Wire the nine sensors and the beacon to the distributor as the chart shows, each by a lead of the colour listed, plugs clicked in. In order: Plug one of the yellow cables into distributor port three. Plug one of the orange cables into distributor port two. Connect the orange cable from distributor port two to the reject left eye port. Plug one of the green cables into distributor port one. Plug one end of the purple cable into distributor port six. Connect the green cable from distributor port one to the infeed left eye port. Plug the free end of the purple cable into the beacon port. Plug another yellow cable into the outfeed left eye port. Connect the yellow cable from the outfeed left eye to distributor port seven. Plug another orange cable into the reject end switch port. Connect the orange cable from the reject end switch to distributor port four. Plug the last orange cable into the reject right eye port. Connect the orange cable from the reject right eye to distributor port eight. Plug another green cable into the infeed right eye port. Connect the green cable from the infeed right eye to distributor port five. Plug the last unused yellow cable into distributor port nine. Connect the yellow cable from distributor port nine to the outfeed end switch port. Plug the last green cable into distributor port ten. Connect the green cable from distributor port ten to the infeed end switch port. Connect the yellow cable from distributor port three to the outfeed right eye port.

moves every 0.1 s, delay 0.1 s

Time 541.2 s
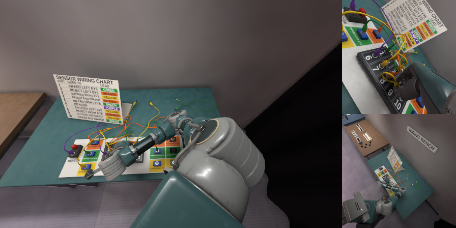C555 R440660295512599505459500591002t515535624i516559626m507544565r490541558l479541552e511618319 E447555

R501497499499502503500t504526489m500501498r500501499l500501499
R502495500498503507500
R502494501497504510500r499501499
R503494501496505511500
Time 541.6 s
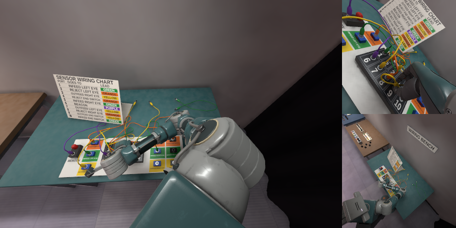C555 R440659296505600503462500592001t515535624i516558625m507545563r490542557l478542551e513618320 E447555

R503495501496506513500
R503496501496506514500
R504496500496506515500
R504496500496507516500e526496503
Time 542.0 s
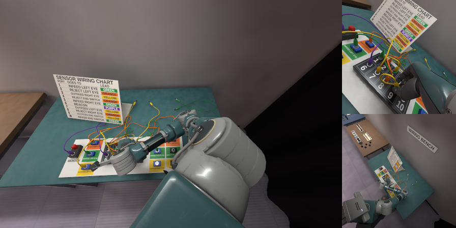C555 R440657297485599496470499596001t515535624i516558625m507545563r490542556l478542551e522619320 E447555

R504498500496507517500e526496502
R505499500497507517500
R505499500497507516500
R505499499498507516500
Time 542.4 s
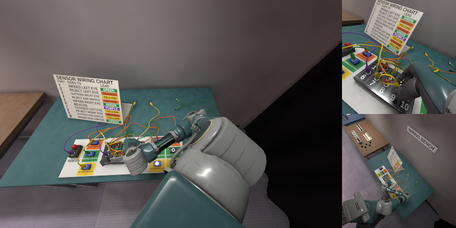C555 R441656297461592494481498598001t515535624i516558625m507545563r490542556l478542551e533618320 E447555

R505500499498507516500
R505501499499506515500
R504501498499506514500
R503502498499506513500
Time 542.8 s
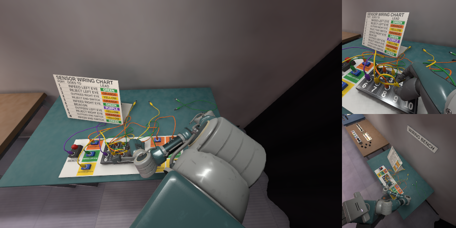C555 R442655297440580497491498600001t515535624i516558625m507545563r490542556l478542551e542618318 E447555

R503502498500505511500t503527489i505474488r500501499
R503501498500504509500e508499498
R502501498500502506500
hold
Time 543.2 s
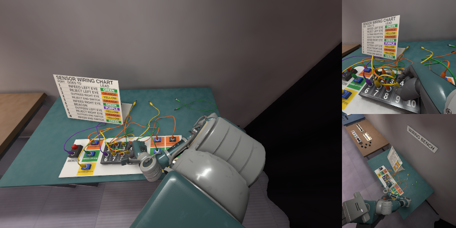C555 R443656297428570500499498600001t514535624i516558625m507545563r490543556l478542551e546618315 E447555

hold
hold
R501500499
R501502499
R501504499
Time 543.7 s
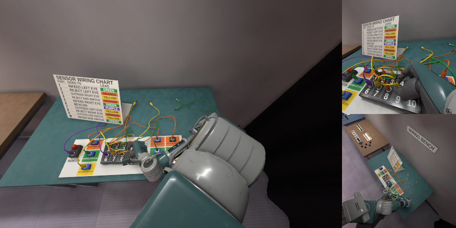C555 R443656297428569501499498600001t514535624i516558625m507545563r490543556l478542551e547618315 E447555

R501505499
R500506499
R500506499
hold
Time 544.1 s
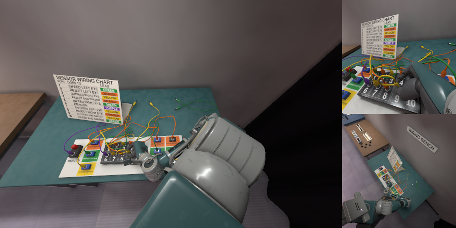C555 R443658297428569501499498600001t514535624i516558625m507545563r490543556l478542551e547618315 E447555

hold
R500501499
hold
hold
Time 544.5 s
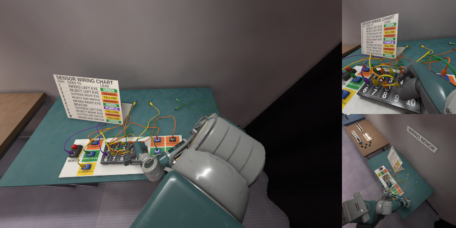C555 R443659297428569501499498600001t515535624i516558625m507545563r490543556l478542551e547619315 E447555

R500502499
R500503499
hold
hold
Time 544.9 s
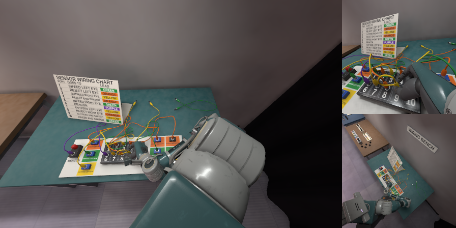C555 R443659297428569501499498600001t515535624i516558625m507545563r490543556l478542551e547619314 E447555

hold
hold
Rt504531486i506469484
R501501500t504532485i506468483
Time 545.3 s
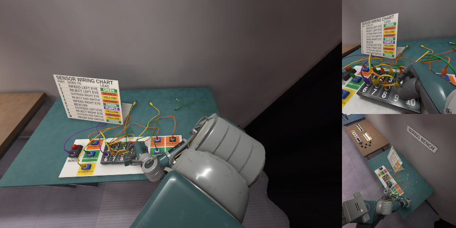C555 R443659297428569501499498600001t515535624i516558625m507545563r490543556l478542551e547619314 E447555

R501503500t504533485
R500505499
R500506499
R500507499
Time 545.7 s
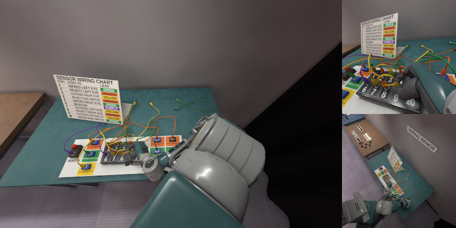C555 R444660298427569501499498600001t516536624i516558625m507545563r490543556l478542551e548619314 E447555

R500508499
R499509498
R499510498
R500508498
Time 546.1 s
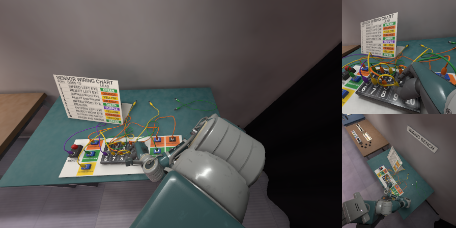C555 R444661297427568501499498600001t516536624i517558626m507545563r490543556l478542551e548619314 E447555

R500508499500500498500
hold
hold
R499505499
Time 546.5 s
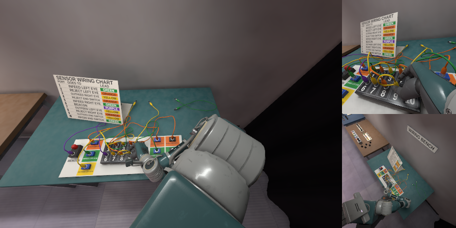C555 R443662298427569501499497600001t517536624i517558626m507545563r490543556l478542551e547619314 E447555

R499502499
R499499500
R499497500
R499497500
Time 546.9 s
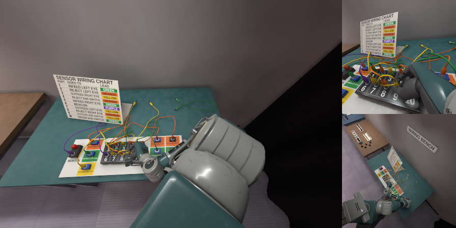C555 R444661297428570501499498600001t515536624i516558625m507545563r490543556l478542551e548619314 E447555

R499496500
hold
R500497499t504533484i506467483
hold
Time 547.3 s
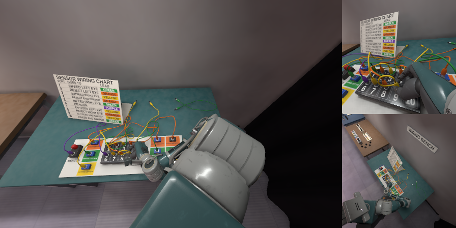C555 R444661297429570501499498600001t514535624i516558625m507545563r490543556l478542551e548619314 E447555

hold
R500499499e499497504
R500501499
Rt504525490i505475489m500500502r500499502l500499501
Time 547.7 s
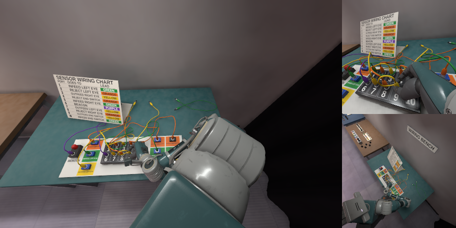C555 R444661297428570501499498600001t514536624i516558626m507545563r490543556l478542551e547619314 E447555

R501499499t502507497i501493496m500499503r500499503l501497503
Rt501494500i500506499m500499509r500498508l501498505
Rt501493500i499507499m500499506r500499505
Rt501493500i499508500l500499503
